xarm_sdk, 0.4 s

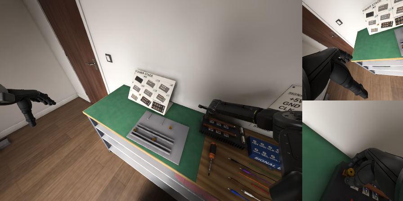R 578 -494 84, -1 0 -100, 72 -70 0, 25, tips 11 20 104, 20 58 106, 6 58 105, -8 34 50, -18 34 46. L 424 331 404, 0 0 -100, -100 0 0, 81, tips 13 10 103, 18 -89 104, 3 -90 105, -11 -90 102, -24 -88 86. Base. Camera 137 -11 664, 75 -10 -65, -13 -99 0
right.set_servo_cartesian([578.2, -493.5, 84.3, -179.8, 0.5, 45.9])
right.set_gripper_position(266)
right.move_thumb(11.1, 19.9, 104.4)
right.move_index(20.4, 57.8, 105.5)
right.move_middle(5.6, 57.7, 105.0)
right.move_ring(-8.5, 33.8, 50.0)
right.move_little(-18.5, 34.1, 45.6)
left.set_servo_cartesian([424.1, 330.8, 404.5, 179.9, 0.0, -90.0])
left.set_gripper_position(850)
left.move_thumb(12.6, 10.4, 103.3)
left.move_index(17.7, -89.0, 104.3)
left.move_middle(3.3, -89.5, 105.3)
left.move_ring(-10.5, -90.1, 102.1)
left.move_little(-23.7, -87.9, 85.7)
base.move(0.0, 0.0, 0.0)

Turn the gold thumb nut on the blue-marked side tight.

right.set_servo_cartesian([577.5, -494.2, 83.6, -179.7, 0.1, 88.0])
right.set_gripper_position(265)
right.move_thumb(12.1, 19.9, 104.4)
right.move_index(20.3, 58.3, 105.5)
right.move_middle(5.6, 57.5, 104.6)
right.move_ring(-8.5, 33.8, 52.7)
right.move_little(-17.9, 33.2, 48.5)
left.set_servo_cartesian([424.8, 331.1, 404.1, 179.9, 0.0, -90.0])
base.move(-0.1, 0.0, 0.0)
